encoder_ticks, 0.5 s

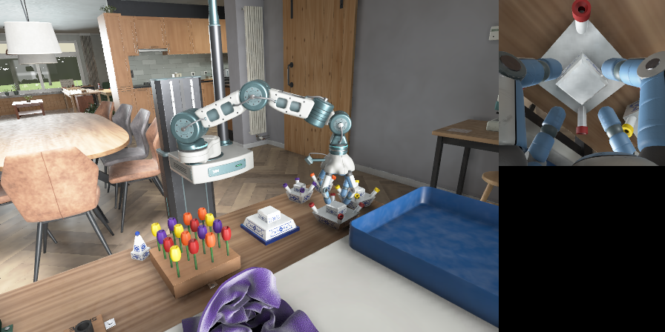R joints 40 -83 60 57 0 64 -51, 566 243 844, 0 0 -100, -6 100 0, 66, tips 0 -42 157, 42 0 158, 0 42 158, -42 0 158. Torso joints 587. Base. Camera 1204 -551 1306, -78 53 -32, 57 82 -5
2508,1102,2726,2693,2048,2776,1472,66,0,-42,157,42,0,158,0,42,158,-42,0,158,587,0,0,2048

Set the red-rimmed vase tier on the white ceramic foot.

2510,1100,2788,2674,2050,2728,1472,50,0,-35,157,33,0,158,0,34,158,-33,0,158,588,0,0,2048
